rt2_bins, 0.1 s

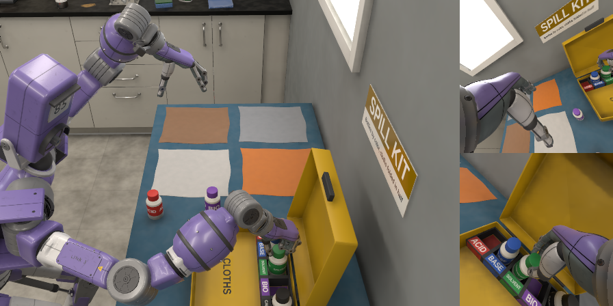R 700 -333 910, 0 0 -100, 100 0 0, 26, tips 15 25 124, 24 67 126, 7 66 126, -10 43 56. L 534 24 1213, 0 0 -100, -100 0 0, 96, tips 15 12 123, 21 -106 124, 4 -106 125, -13 -107 122. Base. Camera 377 -1040 1838, 21 76 -62, 96 -27 0

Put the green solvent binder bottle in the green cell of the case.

0 128 128 126 128 128 128 226 128 128 128 128 128 128 128 128 128 128 128 128 128 128 128 128 128 128 0 128 128 128 128 128 128 128 128 128 128 128 128 128 128 128
